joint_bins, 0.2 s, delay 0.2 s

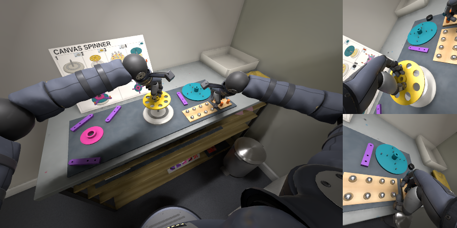R joints 68 77 -73 118 50 -72 67, 512 -379 912, 0 0 -100, 93 -36 0, 12, tips 18 28 107, 18 66 107, 6 43 74, -10 40 66, -22 39 60. L joints 91 8 -86 83 64 -67 46, 581 -109 975, 0 0 -100, -84 54 0, 20, tips 14 -28 125, 24 -62 126, 6 -64 126, -10 -42 57, -22 -41 52. Torso joints 646. Base. Camera 126 -26 1356, 64 -22 -74, -32 -95 0

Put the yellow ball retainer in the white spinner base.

128 128 128 128 128 128 128 31 128 128 128 128 128 128 128 128 128 128 128 128 128 128 128 126 128 127 128 126 129 129 13 128 128 128 128 128 128 128 128 128 128 128 128 128 128 128 128 128 128 128
